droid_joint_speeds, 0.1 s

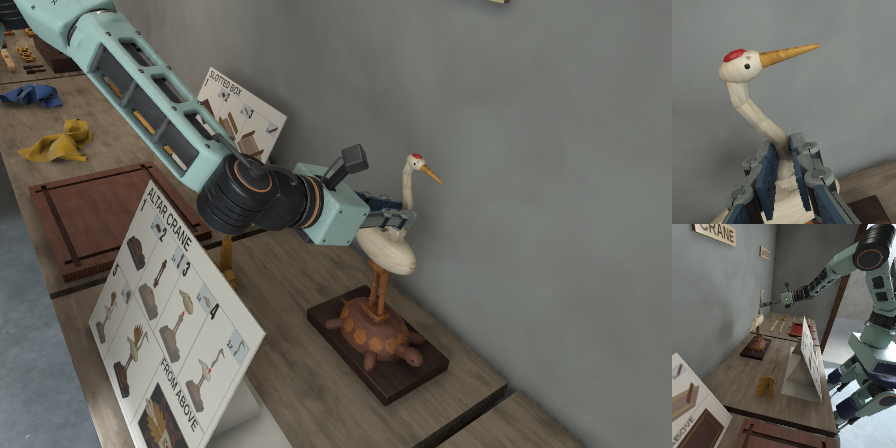R joints -37 51 -71 123 -38 -62 -108, 662 -125 307, 92 0 -39, -6 -99 -15, 15. Torso joints 386. Base. Camera 188 -550 691, 54 64 -55, 79 -61 6

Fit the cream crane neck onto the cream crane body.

[0.03, 0.07, 0.06, 0.00, 0.08, -0.03, -0.04, 1.00, 0.000, 0.000, 0.000, 0.00]
